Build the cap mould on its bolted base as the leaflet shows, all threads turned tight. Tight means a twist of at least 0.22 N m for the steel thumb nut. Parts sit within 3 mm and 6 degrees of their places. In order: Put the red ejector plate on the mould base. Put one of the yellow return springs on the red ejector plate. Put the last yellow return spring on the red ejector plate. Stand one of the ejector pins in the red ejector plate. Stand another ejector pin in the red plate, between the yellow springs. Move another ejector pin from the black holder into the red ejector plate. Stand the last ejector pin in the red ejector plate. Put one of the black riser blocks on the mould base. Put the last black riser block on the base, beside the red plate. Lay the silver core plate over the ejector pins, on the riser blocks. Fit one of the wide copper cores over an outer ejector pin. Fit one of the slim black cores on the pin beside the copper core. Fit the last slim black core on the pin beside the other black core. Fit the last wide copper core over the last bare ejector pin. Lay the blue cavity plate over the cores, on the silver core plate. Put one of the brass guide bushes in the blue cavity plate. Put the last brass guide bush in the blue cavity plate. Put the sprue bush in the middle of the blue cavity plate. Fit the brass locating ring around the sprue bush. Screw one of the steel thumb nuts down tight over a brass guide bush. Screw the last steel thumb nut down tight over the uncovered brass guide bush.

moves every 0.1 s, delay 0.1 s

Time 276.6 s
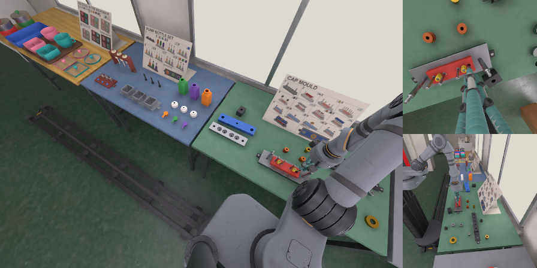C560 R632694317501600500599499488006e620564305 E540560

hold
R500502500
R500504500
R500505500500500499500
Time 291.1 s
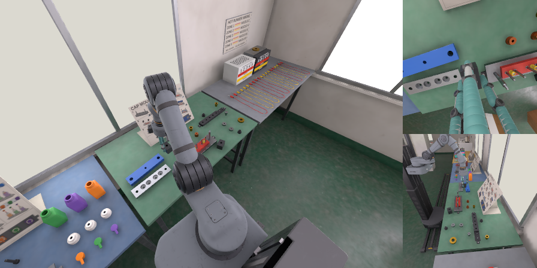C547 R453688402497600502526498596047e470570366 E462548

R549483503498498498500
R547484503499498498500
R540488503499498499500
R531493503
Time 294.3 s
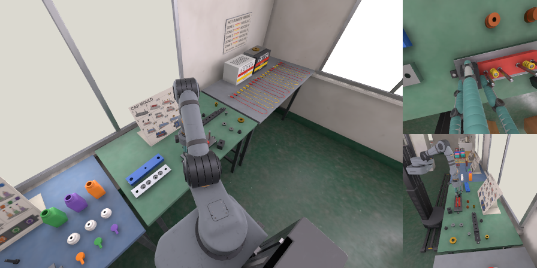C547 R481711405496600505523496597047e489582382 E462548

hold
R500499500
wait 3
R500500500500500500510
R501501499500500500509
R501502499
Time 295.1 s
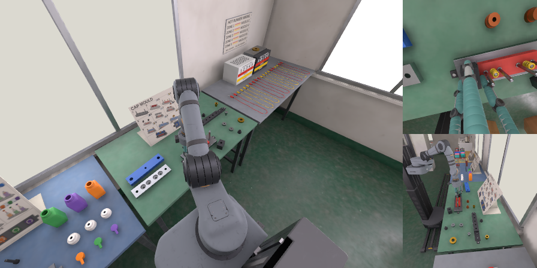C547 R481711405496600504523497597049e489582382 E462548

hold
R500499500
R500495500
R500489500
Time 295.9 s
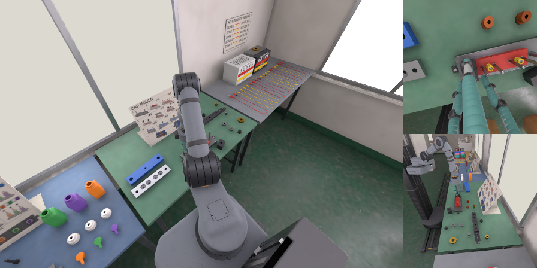C547 R481700405496600505523496597056e490575378 E462548

R500458500
R500466500
R500477500
R500487500
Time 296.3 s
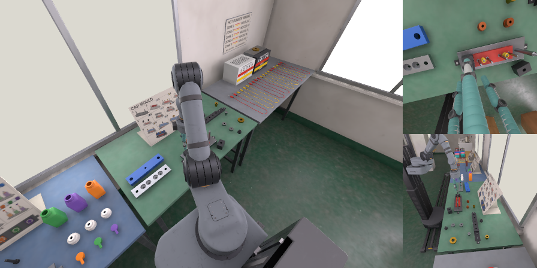C547 R481683405496600505523496597056e492562369 E462548

R500495501
hold
R500500500
hold
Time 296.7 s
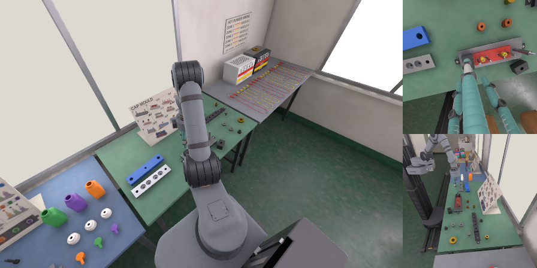C547 R481681405496600505523496597056e493560367 E462548

B500498500
B501492500
B503481500
B504470501
B505459501
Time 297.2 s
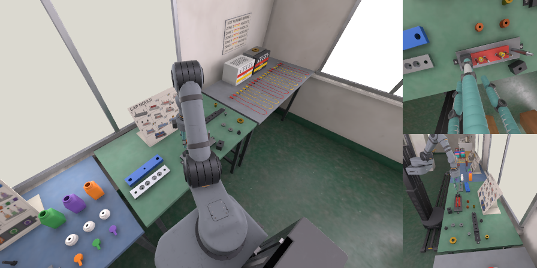C547 R482681405496600505523496597056e494560368 E462548

B506451501
B507444501
B508440501
B508436501
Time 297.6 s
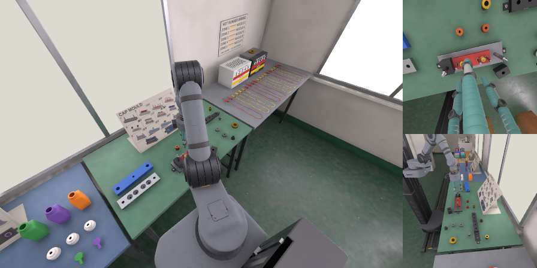C547 R481681405496600505523496597056e493560367 E462548

B508435501
B508436501
B508439501
B507443501
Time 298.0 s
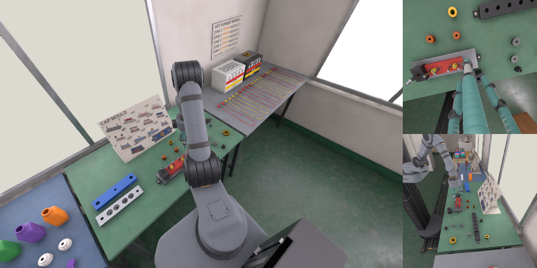C547 R481681405496600505523497597056e492560367 E462548

B506450501
B505458500
B504468500
B503478500
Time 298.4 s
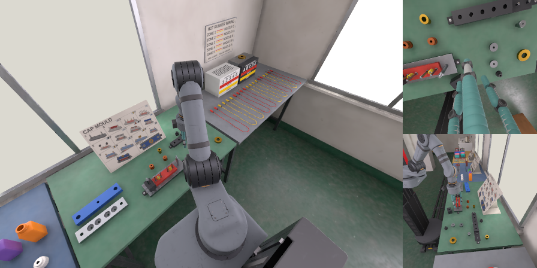C547 R481681404496600504523497597056e492560366 E462548

B501489500
hold
hold
hold
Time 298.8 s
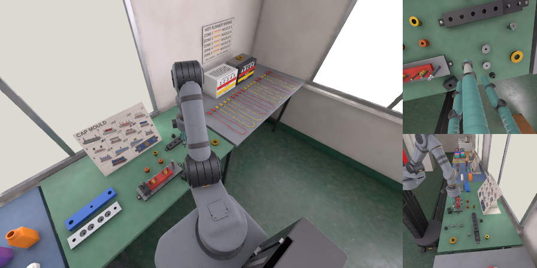C547 R481681405496600504523497597056e492560367 E462548

hold
hold
hold
hold
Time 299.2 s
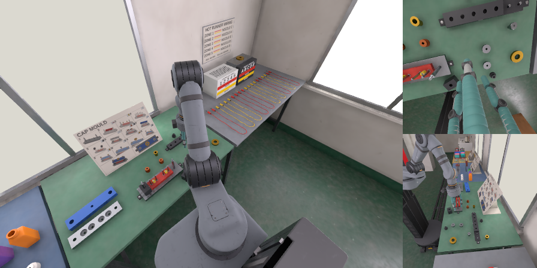C547 R481681405496600505523496597056e493560367 E462548

hold
E511503
E536511
E568521
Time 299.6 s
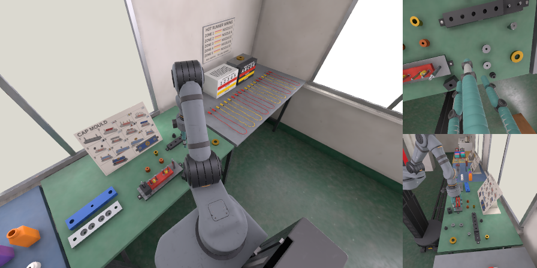C547 R483681405496600505524496597056e494560367 E462548

E593528
E600530
E584526
E553516
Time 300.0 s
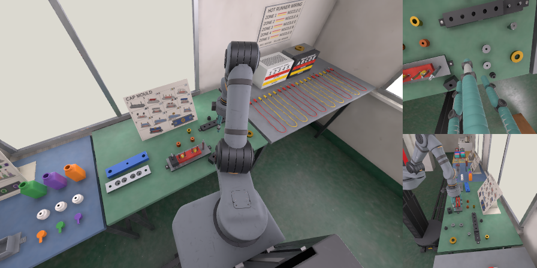C553 R542679404498600506555496584056e540558365 E482554

hold
hold
hold
hold
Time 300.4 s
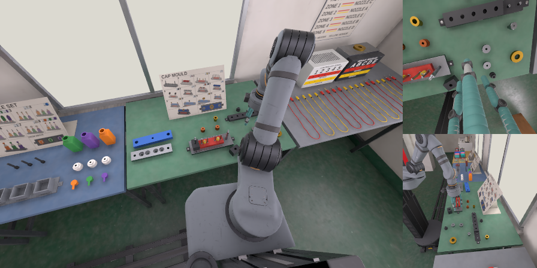C556 R573678396499600506569496572056e564557357 E492557

hold
hold
R500495499500500500510
R498491497
R493495489500501500500
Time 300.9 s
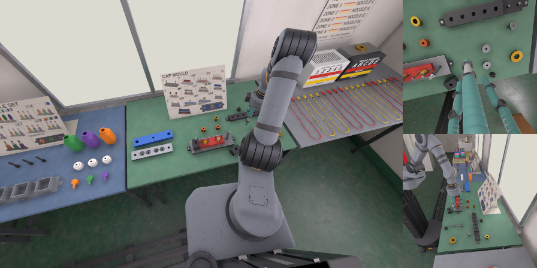C556 R573677395499600506569496572059e564557357 E492557

R486504479499502500500
R482516472498504500500
R479525468497506499500
R478529466497508499500
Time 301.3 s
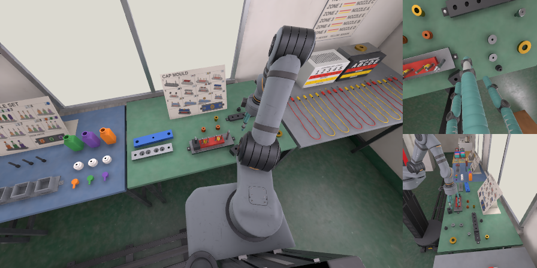C556 R567681386499600505573497569066e561555355 E492557

R478528467498507500500
R483522473498505500500
R489515482498503500500e491511507
R491512486499503500500
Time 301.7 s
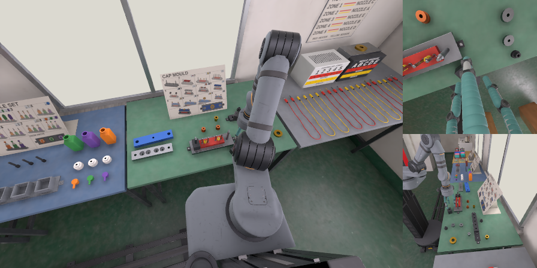C556 R559692373500600502579499562066e557559360 E492557

R490512486499503500500
R491514486499503501500
R493516488499502501500
R495515492
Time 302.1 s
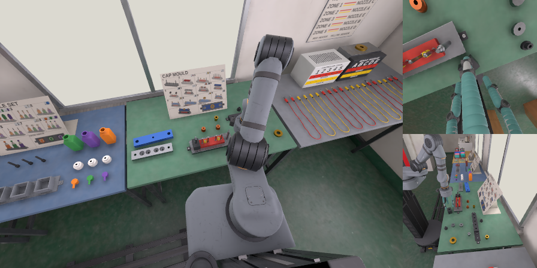C556 R555697367500600500582500558066e555564363 E492557

R497512496
R499507498
Re492502483
Re483502466
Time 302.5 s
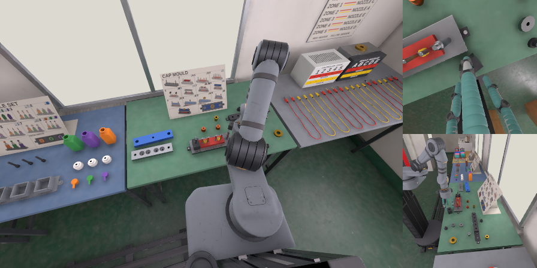C556 R554702365500600500582500558066e555569366 E492557

Re485501472
Re488501482
Re490501485
Re490502485
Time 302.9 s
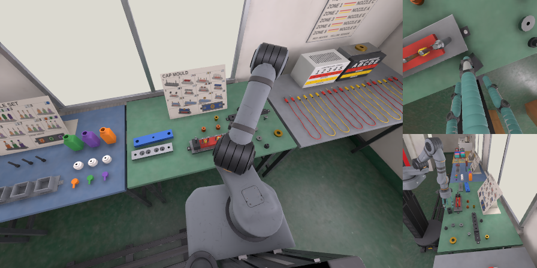C556 R554701365500600500582500558066e553569362 E492557

Re490502485
Re490502485
R499500500
R500500500
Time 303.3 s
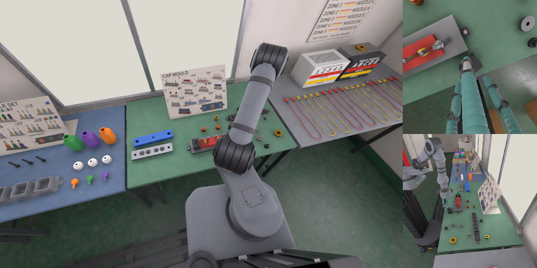C556 R554701365500600500582500558066e553569362 E492557

Re490501484
Re490501485
Re490501485
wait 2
R500499500500507500500
R500498501500514500500
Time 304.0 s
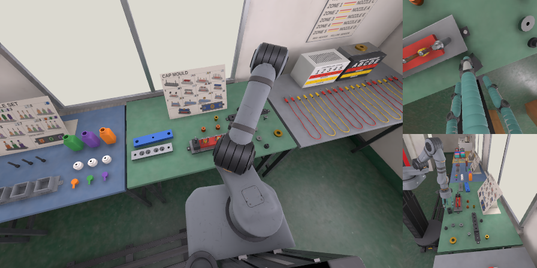C556 R554701365500600500582500558066e553569362 E492557

R501499501500517500500
R502501501500517499500
R502502501500517499500
R502503502500517500500
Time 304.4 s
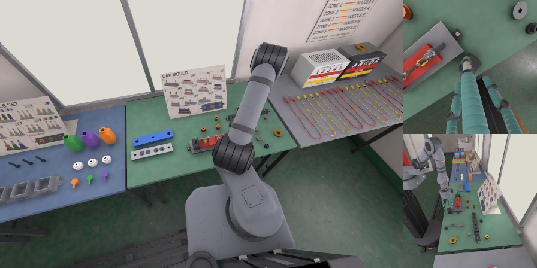C556 R555701365500600500593500537066e553568361 E492557

R502503502500518500500
R502502501500517500500
R502502501500517500500
R501503501500517500500
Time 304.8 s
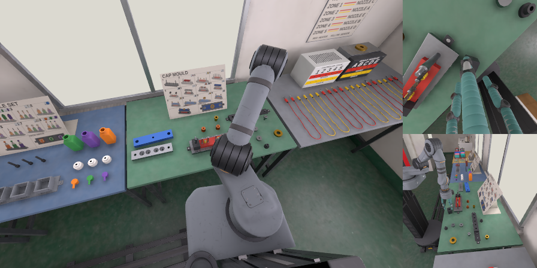C556 R556702366500600500599500511066e553570361 E492557

R500503501500517500500
R501503501500517500500
R501503501500517500500e504502504
R501502501500517500500
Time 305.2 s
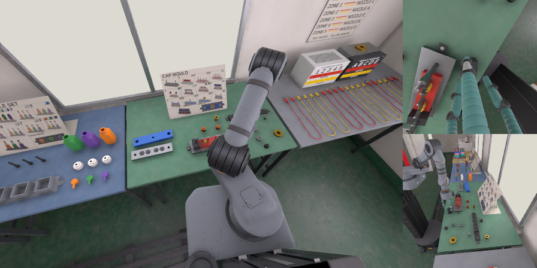C556 R556704367500600500599500484066e553571360 E492557

R501503501500516500500
R500504500500515500500
R500506499501509499500
R500509500e503509504
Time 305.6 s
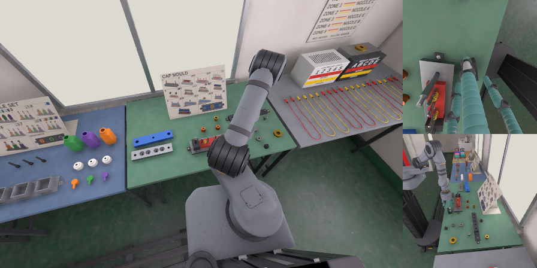C556 R556706367500600499592500460066e553573361 E492557

R500512500500500500500e506511509
R501513500
R500511500
R499508500
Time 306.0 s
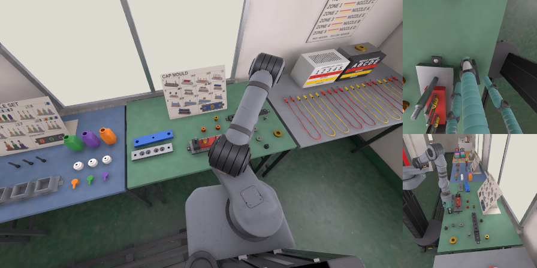C556 R556711367500600500591500458066e555578363 E492557

R500504500
hold
hold
hold
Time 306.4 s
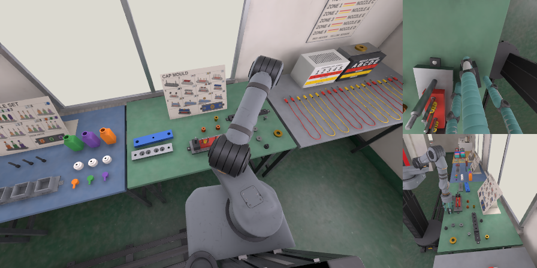C556 R557713367500600500591500458066e555580364 E492557

R499500500500500500474
hold
R500500500
hold
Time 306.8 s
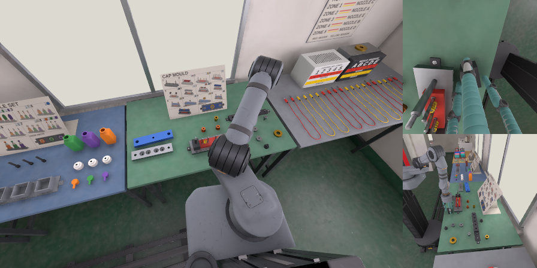C556 R556713367500600500591500458058e555580364 E492557

hold
hold
hold
hold
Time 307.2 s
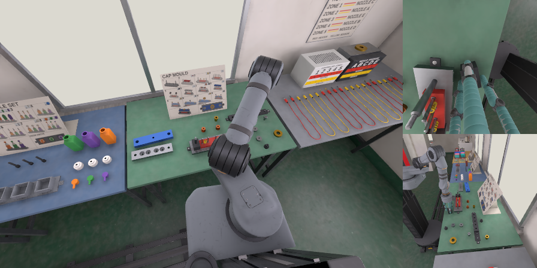C556 R556713367500600500591500458047e555580364 E492557

R500500500500500500490
hold
R500499500
R500495500
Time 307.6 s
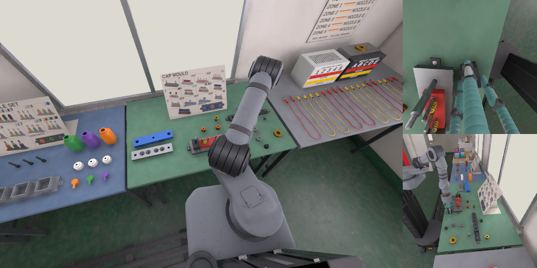C556 R556713367500600500591500458047e555580364 E492557

R500489500
R500478500
R500467500
R500461500
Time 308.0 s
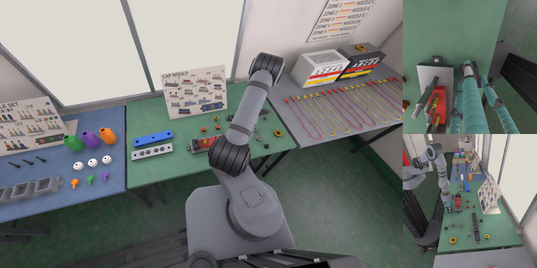C556 R556708367500600500591500458047e554575362 E492557

R499461500e490466478
R499467502499495500500
R498474503499488500500
R498480504500484500500
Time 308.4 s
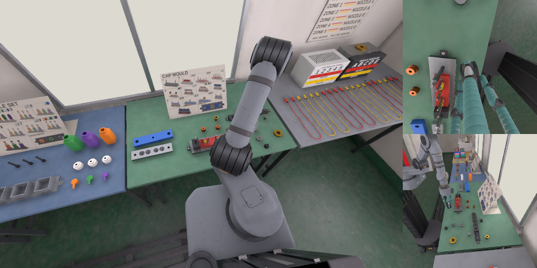C556 R556691367500600500592500461047e550560354 E492557

R498485505500483500500
R497487506500482500500
R496487507500482500500
R495488508500482501500
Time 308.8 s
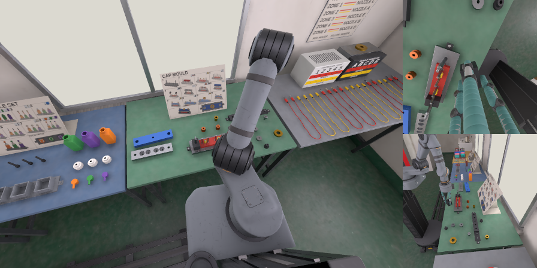C556 R555683369501600500599499486047e547554350 E492557

R494489509500482501500
R493491510500482500500
R493492511500482500500
R492494512500482500500
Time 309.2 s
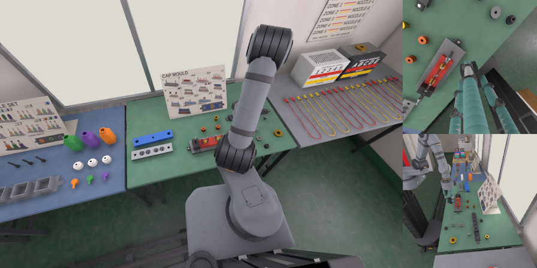C556 R552679373500600500599500514047e544552349 E492557

R492496512500482500500
R493497513500482500500
R492497513500482501500
R492497513501482501500
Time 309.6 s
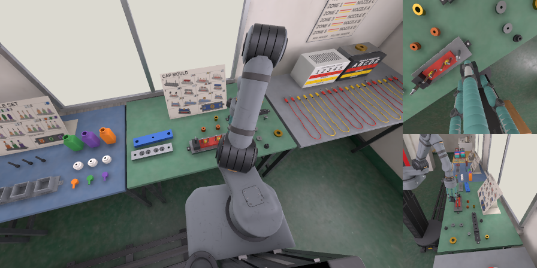C556 R549677378501600499591499541047e541552350 E492557

R492497512501482501500
R491499512500483500500
R491501514500485500500
R493505511500490500500
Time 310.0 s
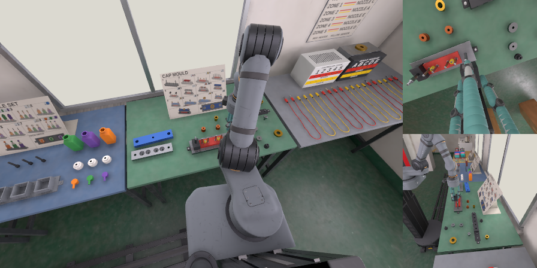C556 R545676384500600500577500564047e540553353 E492557

R497508506501495500500
R499506502
hold
hold
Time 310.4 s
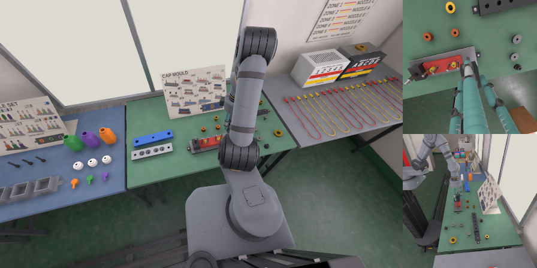C556 R543679387500600500570500572047e539555355 E492557

hold
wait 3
R501500501
hold
hold
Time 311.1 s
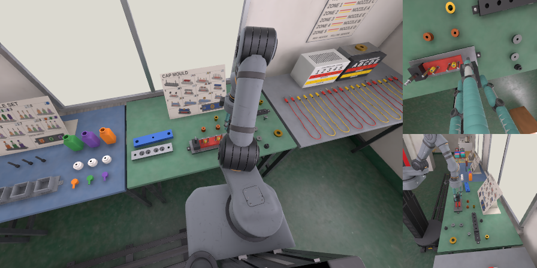C556 R543679387500600500570499571047e539555356 E492557

hold
R500502499
R501506499
R501509499
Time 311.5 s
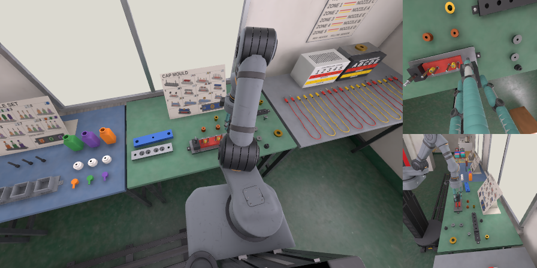C556 R543680387500600500570499571047e539555356 E492557

R500509500
R500509500
R500509500
R500509500
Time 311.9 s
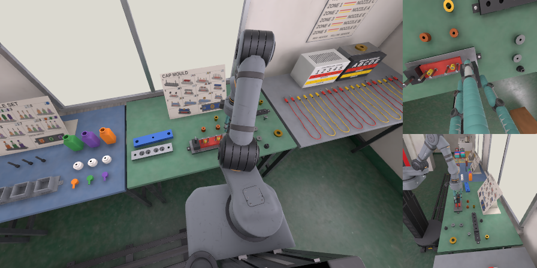C556 R543684387500600500570500571047e539558359 E492557

R500510500
R500514499
R500519500
R500522500
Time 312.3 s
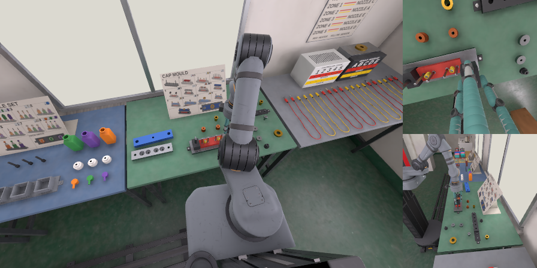C556 R543690387500600501570499571047e540562362 E492557

R501523500500500499500
R501524500
R500523500
R500518500
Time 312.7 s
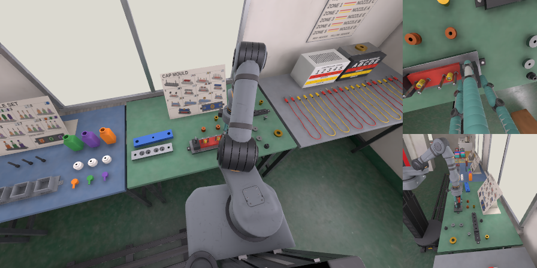C556 R544701387501600500570499571047e540570368 E492557

R500513499
R500509499
R500505500
R501502500
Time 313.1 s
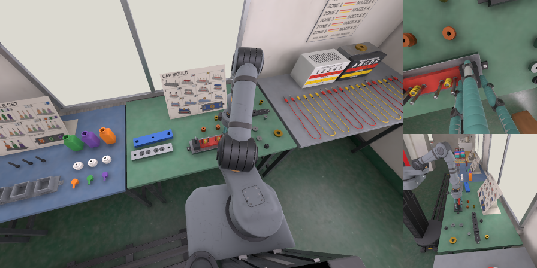C556 R543707387501600501570499571047e541576371 E492557

hold
hold
R500500500500500500500
hold
